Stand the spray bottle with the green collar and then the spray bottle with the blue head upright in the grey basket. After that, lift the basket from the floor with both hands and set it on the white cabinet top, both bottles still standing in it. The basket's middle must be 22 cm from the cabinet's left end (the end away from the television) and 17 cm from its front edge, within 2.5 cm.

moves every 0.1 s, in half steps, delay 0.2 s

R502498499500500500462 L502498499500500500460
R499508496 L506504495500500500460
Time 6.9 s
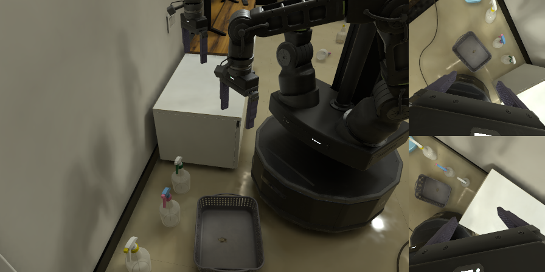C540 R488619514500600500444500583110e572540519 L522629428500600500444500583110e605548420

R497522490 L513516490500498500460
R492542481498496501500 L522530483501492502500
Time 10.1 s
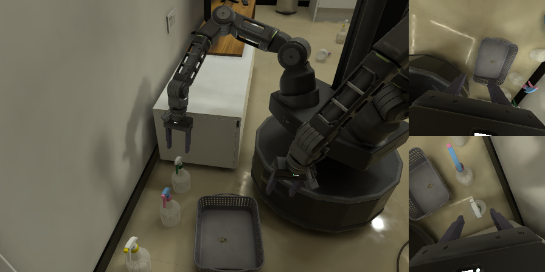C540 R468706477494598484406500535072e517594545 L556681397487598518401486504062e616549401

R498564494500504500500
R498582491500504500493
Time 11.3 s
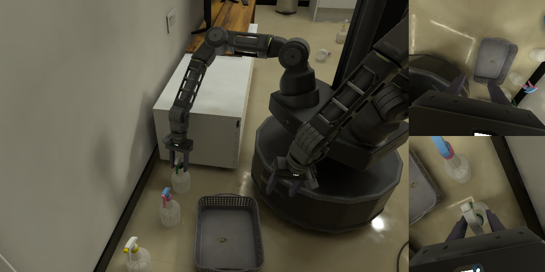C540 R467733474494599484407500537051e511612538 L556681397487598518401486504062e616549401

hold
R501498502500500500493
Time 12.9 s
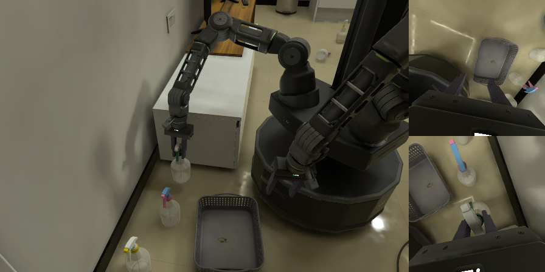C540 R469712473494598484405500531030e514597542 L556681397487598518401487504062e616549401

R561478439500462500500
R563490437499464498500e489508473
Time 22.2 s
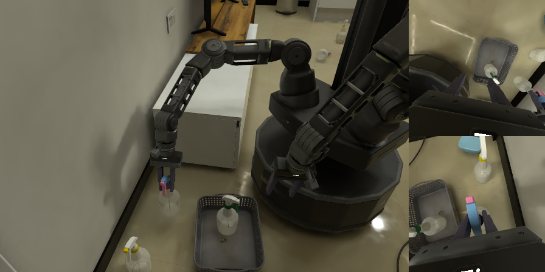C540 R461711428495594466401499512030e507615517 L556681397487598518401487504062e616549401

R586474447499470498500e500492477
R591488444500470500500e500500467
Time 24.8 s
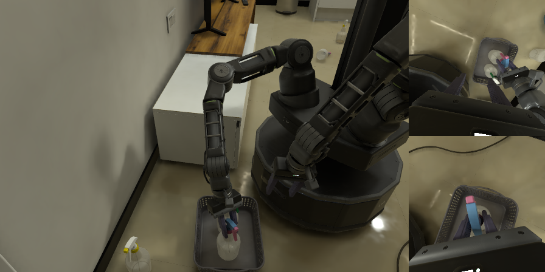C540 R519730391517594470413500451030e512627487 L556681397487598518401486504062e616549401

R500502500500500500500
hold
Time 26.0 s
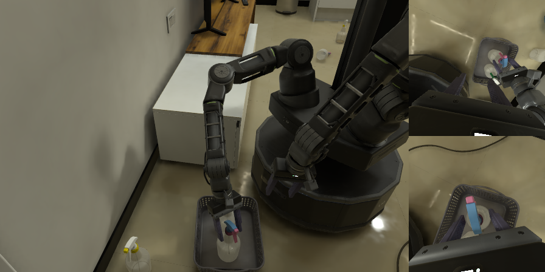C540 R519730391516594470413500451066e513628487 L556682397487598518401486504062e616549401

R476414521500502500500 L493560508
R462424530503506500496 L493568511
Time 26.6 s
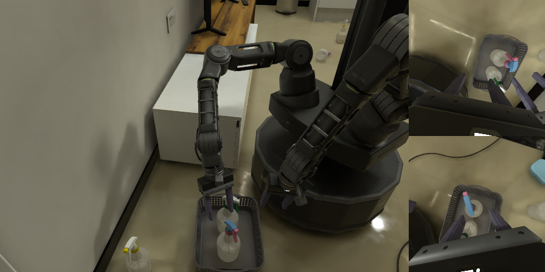C540 R509711399512595471409500460066e509614496 L554703400488598518401487504062e602559396

R452546523511534507500 L492574512
R452548523511534507500 L493572511
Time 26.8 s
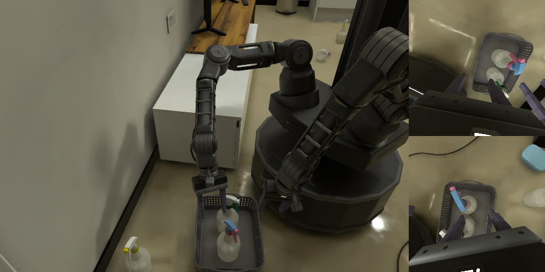C540 R503715402508596474404500472066e509614496 L553711402488598518401487504062e596565394

R453544522509532505500 L493562508
R459540520508528504500 L495552509
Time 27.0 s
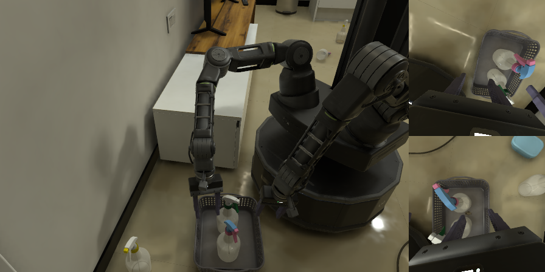C540 R499719404504597476402499482062e509616495 L552717403488598518401487504062e591572392

R467534516505520503500 L495538507
R473526514502510503500 L498524504
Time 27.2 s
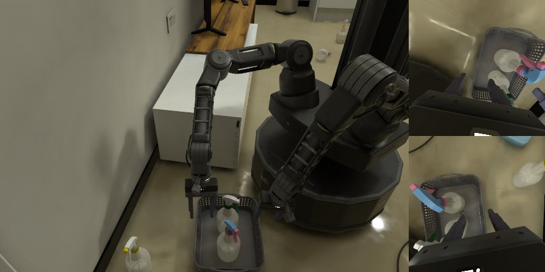C540 R493726407499598480400498497062e510617493 L551726404488598518401487504062e587578390

R485514507501504502500 L498510501
hold
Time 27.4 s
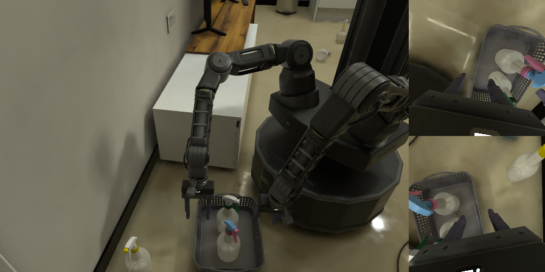C540 R489729408497598482400497503062e510619491 L551730404488598518401487504062e585582389

hold
L501498502
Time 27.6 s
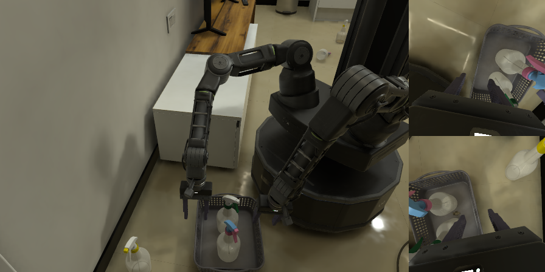C540 R488731409496598483400497504062e510620491 L550731404487598518401487504062e584584389

hold
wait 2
L500498500
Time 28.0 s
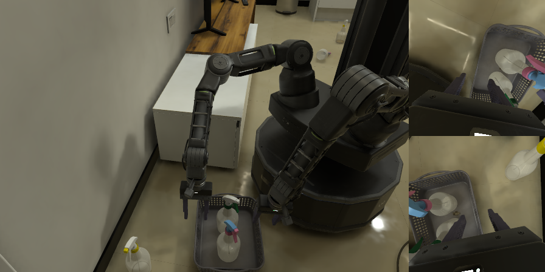C540 R488731409496598483400497504062e510620491 L551731405487598518401487504062e584584389

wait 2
R500512500 L498510501
R499528498 L497528502
R499548496e509542485 L497550505
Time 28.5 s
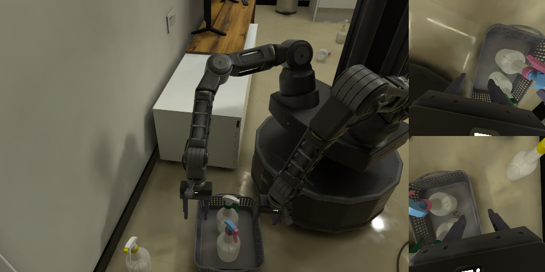C540 R488731409496598483400497504062e510620491 L551731405487598518401486504062e584584389

R499562493e515554483 L495562507
R499564493 L496564508
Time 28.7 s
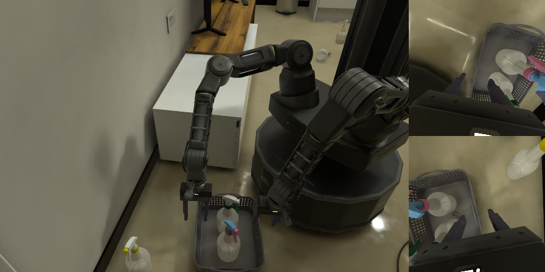C540 R488733409496598483400497504062e511623490 L550733405487598518401486504062e583586389

R499556496501500502486 L496556508500498503486
R499542496 L497542505
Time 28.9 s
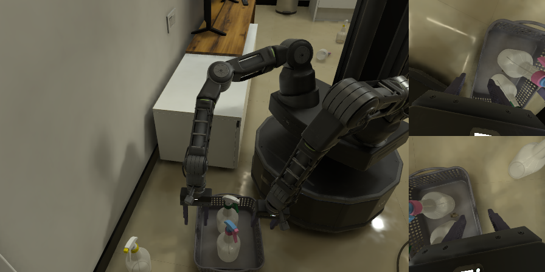C540 R488741408496598483400497504062e512628488 L550741406488598518401487504062e580593387

R499530496498500501500 L497530502500500500500
R499516498 L498516501
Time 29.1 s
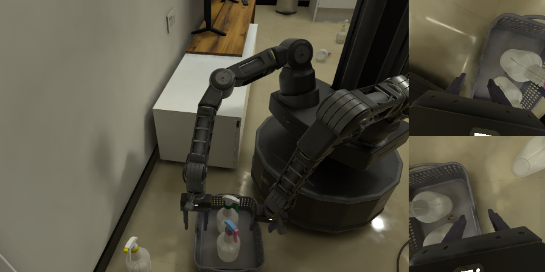C540 R488747408496599483400497504062e514633485 L549747407487598518401486503062e579599387

hold
hold
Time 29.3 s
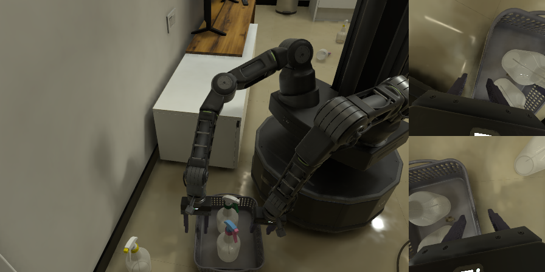C540 R488751407496598483400497504062e515636484 L549751407487598518401486503049e578603387

R500498500500500500460 L500498500500500500460
R500498500500500500460 L500498500500500500460
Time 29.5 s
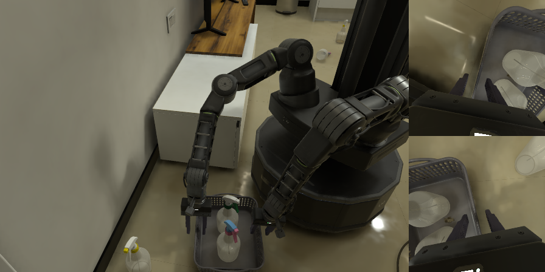C540 R488752407496598483400497504049e516637484 L549752407487598518401486504048e578604387

R500498500500500500461 L500498500500500500461
hold
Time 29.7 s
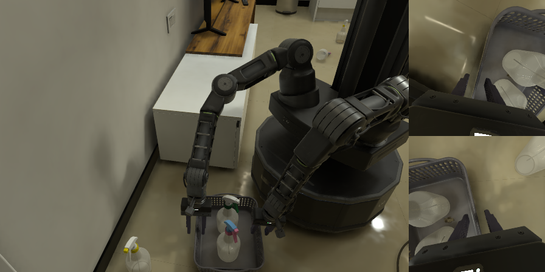C540 R487752407496598483400497504039e516637484 L549752407487598518401486504039e578603387

hold
hold
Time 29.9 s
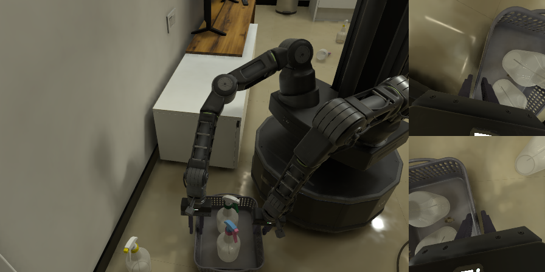C540 R487752407496598483400497504021e516637484 L549752407487598518401486503021e578603387

hold
R498498501
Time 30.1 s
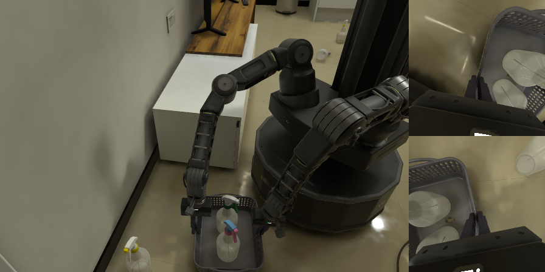C540 R488752407496598483400497504010e516637484 L548752407487598518401486503007e578603387

hold
hold
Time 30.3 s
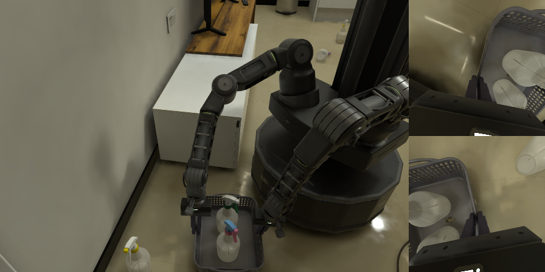C540 R488752407497598483400498504010e516637484 L548752407487598518401486503006e578603387

hold
R497488500 L503488500
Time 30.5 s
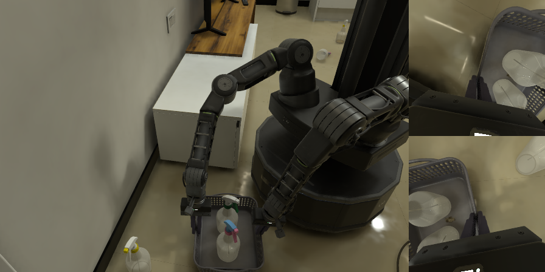C540 R488752407498598483400498504009e516637484 L549752407487597518401486504006e578603386

R497474500 L503474500
R496456501 L501456502
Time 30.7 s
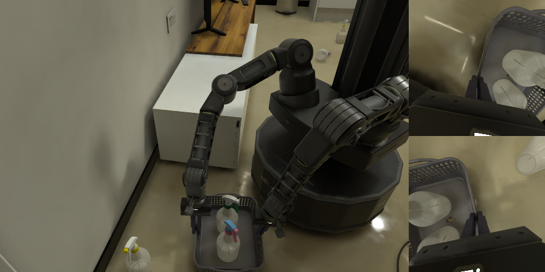C540 R488751407498598483400498504009e516637484 L549751407487597518401486504006e578603386

R497442502 L500442503
R492426509e480448526 L496424508
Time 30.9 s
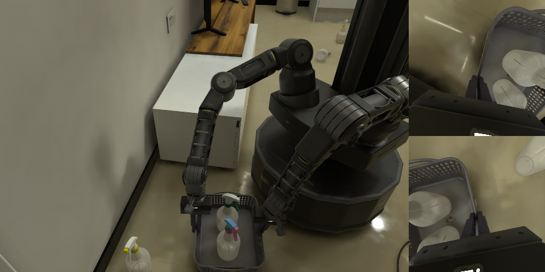C540 R488749407498598483400498504009e515635485 L549749407487597518401486503006e578601387

R488414514e480440536 L492412516
R481404528e480432542 L486402527500500500500
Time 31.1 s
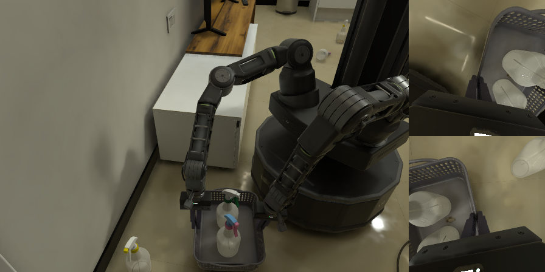C540 R488741407498598483400498504009e513630486 L548741407487597518401486503006e579595388

R476402537 L480400536
R470402546 L475400543
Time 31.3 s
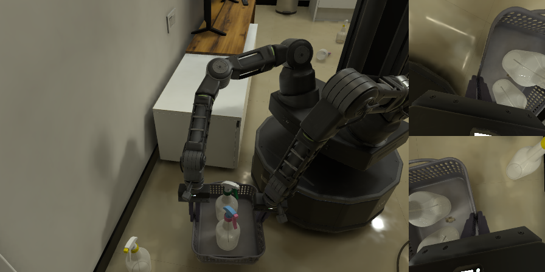C540 R487731409498598482400498504009e511624491 L547731410487598518401486503006e581587391

R470404552 L473404547500502500500
R468406553501502504500e498438558 L474404548
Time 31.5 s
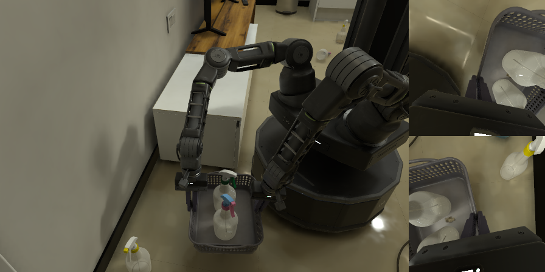C540 R484721414498598482400499504009e509617496 L545721414487598518401486503006e583577397

R470406552e502442554 L475406545500504500500
R470406552502504506500e508438552 L475406545
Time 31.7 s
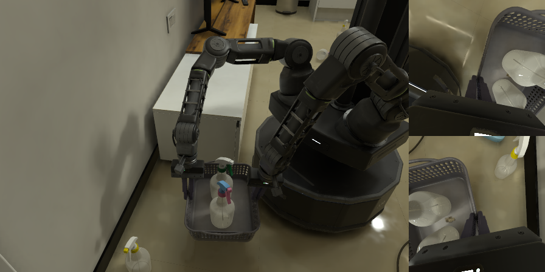C540 R481710420498598482400499504009e508609502 L542710419487598518401486504006e585568404

R471404554e513438551 L475404545500504500500
R469406555501504504500e514446550 L473406547500504500500
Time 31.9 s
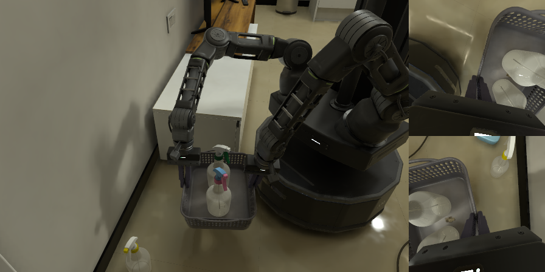C540 R478700425498598482400499505009e508603509 L539700424487598518401486505006e589562411

R469406555e518448545 L473406547500504500500
R471408556501502504500e522450547 L476408550500504500500
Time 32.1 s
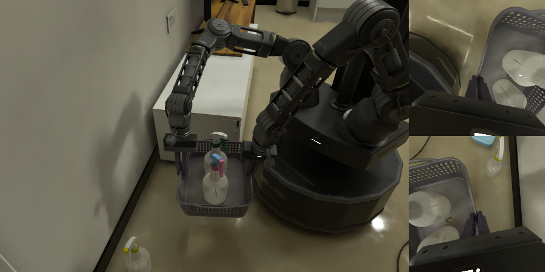C540 R475690431497598483400498506009e509597515 L536690429487598518401486506006e593556417

R473410562501504504500e526450549 L477412554500504500500
R475416571e530450550 L478416563500504500500
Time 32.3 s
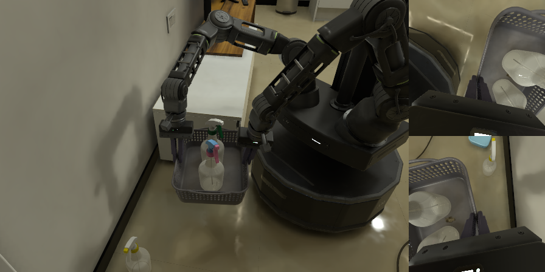C540 R472680437498598482400499507009e511591520 L533680435488598518401486507006e598552422

R478424579502504506500e535452554 L482422571501504502500
R482432586e539454556 L485432578501504502500
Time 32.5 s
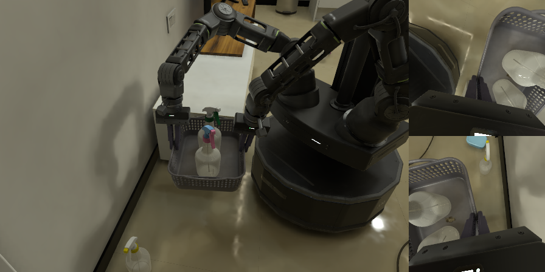C540 R470671444497598482400499509009e514587525 L530670441488598518401486508006e602549426

R485442594502504506500e543456558 L489442586502504499500
R489454598e547460560 L492452590500504500500
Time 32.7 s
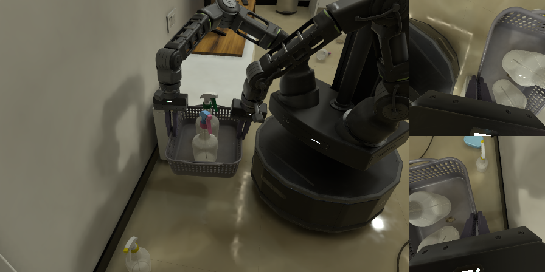C540 R468665451497598483400499510009e517582531 L529664447488598518401486509006e605547430

R494462605501502504500 L497462597500504500500
R499474608501504504500 L503474600
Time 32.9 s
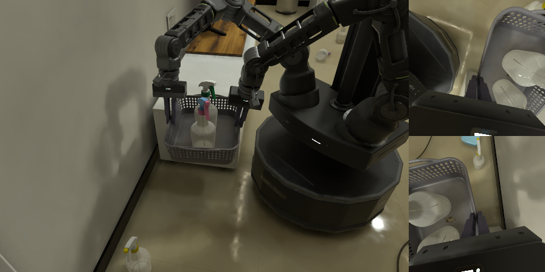C540 R467657463497598483401498511009e521577537 L527657459488598518401486511006e606546433

R502484608 L506484600503504500500
R503494610502504506500e559472545 L507492602503504500500
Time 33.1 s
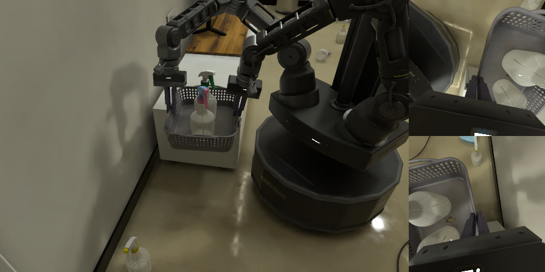C540 R466654475497598482401499512009e527574544 L527653470489598518402486512006e607546438

R506500610e558476544 L508500603500504500500
R507502612501502504500e558478538 L511502604
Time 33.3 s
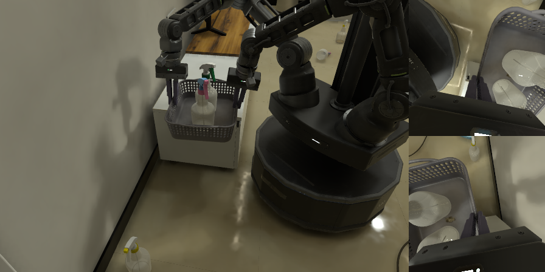C540 R467653487496598482401499513009e533570549 L527652481489598519402486513006e607547443

R509502611504504505500e555480531 L511502604501504502500
R507504609504504505500 L511504604
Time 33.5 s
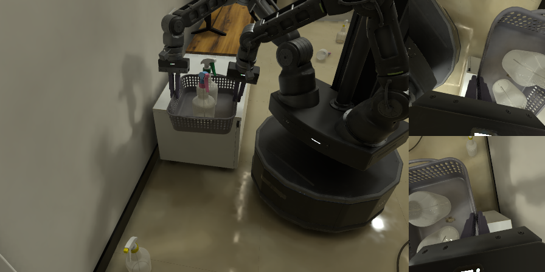C540 R468653496496598482401498514009e539568554 L528653489489598519402486514006e606549448

R507504609 L511504601500504500500
R507504612502504506500 L510504602
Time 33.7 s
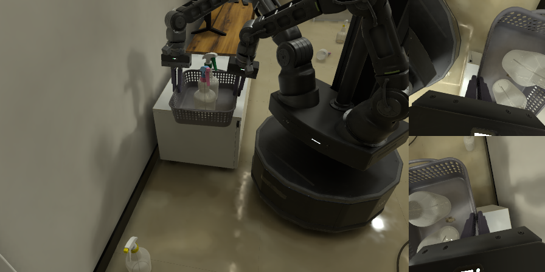C540 R469653511496598483401498516009e545567558 L529653503489598519402486515006e606551454

R507504612 L511504604500504500500
R507504612504502505500 L511504604
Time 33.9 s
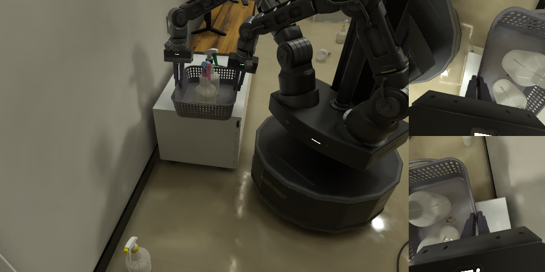C540 R470654523496598482401499517009e549566561 L531654515489598519402486516006e605553460

R507504609504502505500e531510529 L510504602
R506504605 L509504598503502500500
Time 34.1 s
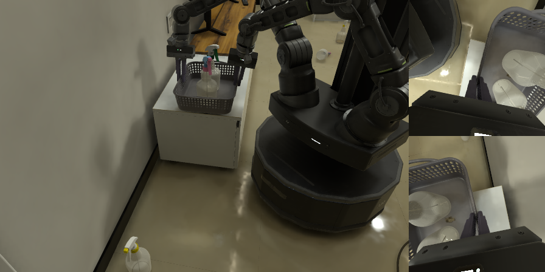C540 R472655535495598482402498518009e554566564 L532654526490598519402486517006e604557466

R505504596 L508504591
R504504579 L507502576
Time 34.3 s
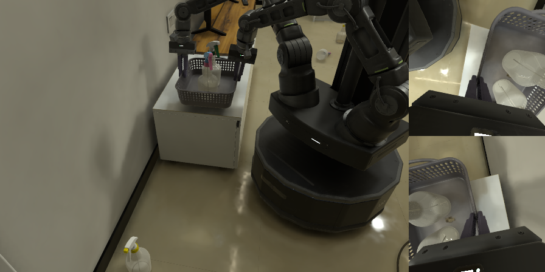C540 R473655546495598483402499518009e557567567 L533655537490598519403486518006e603562472

R503502564e512506508 L506502562
R502502547e507498499 L505500545
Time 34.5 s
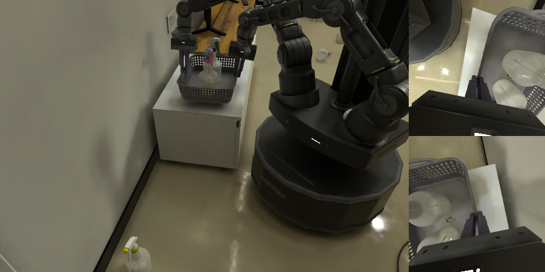C540 R474656556495598483402498519009e559569570 L534656547490598519403486518006e602567478

R500500533501500504500e506494498 L504500530500500500500
R498498517 L502498516
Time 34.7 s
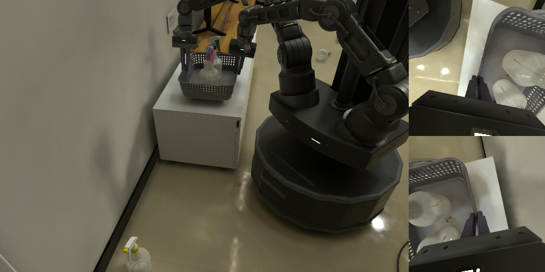C540 R474656562495598483402498519009e560570571 L534656553490598519403486518006e601571482

hold
hold
